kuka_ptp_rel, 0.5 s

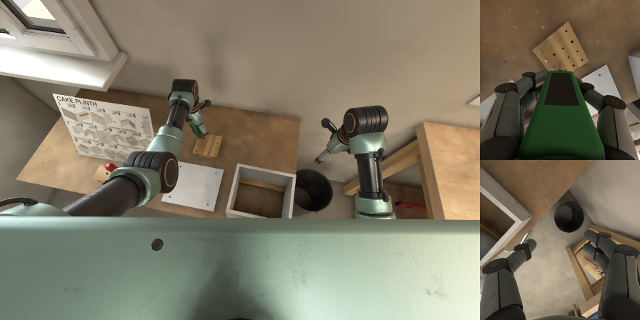R joints 0 15 116 13 -107 57, 435 -303 272, 15 -4 -99, 62 -78 12, 74, tips 0 -46 145, 12 45 146, -12 45 147. L joints 36 -6 48 -5 -84 46, 593 180 167, 0 0 -100, -74 -67 0, 35, tips 0 27 145, 12 -25 146, -12 -25 146. Torso joints 914. Base. Camera 115 0 893, 42 0 -91, 1 -100 0

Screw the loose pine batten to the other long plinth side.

R: PTP_REL {A1 -0.05, A2 0.03, A3 0.06, A4 0.03, A5 0.01, A6 0.03}
R: GRIP(73.8)
L: PTP_REL {A1 0.25, A2 0.14, A3 -0.55, A4 0.12, A5 0.21, A6 20.64}
L: GRIP(20.4)
